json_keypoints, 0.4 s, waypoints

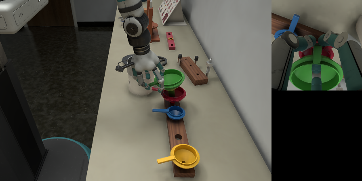R 579 -27 901, 21 2 -98, 51 85 13, 57, tips 0 -16 146, 16 -5 147, 32 45 146, -23 31 148, -53 -17 146. Base. Camera 526 -740 1413, 0 80 -61, 100 0 0
{"arm": {"points": [553.3, -29.2, 1018.7, 559.3, -59.8, 896.6, 598.3, 5.6, 906.3], "thumb": [0.0, -15.5, 146.4], "index": [16.1, -4.7, 146.8], "middle": [32.1, 44.5, 146.4], "ring": [-23.2, 31.0, 148.3], "little": [-52.5, -16.9, 146.3]}, "base": [0.0, 0.0, 0.000]}

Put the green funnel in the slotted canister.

{"arm": {"points": [546.3, -24.0, 1071.3, 551.8, -48.7, 950.0, 585.7, 2.7, 956.9], "thumb": [0.0, -8.0, 142.8], "index": [4.2, -1.9, 140.3], "middle": [32.1, 45.0, 146.1], "ring": [-12.1, 16.4, 142.3], "little": [-53.4, -17.2, 146.5]}}
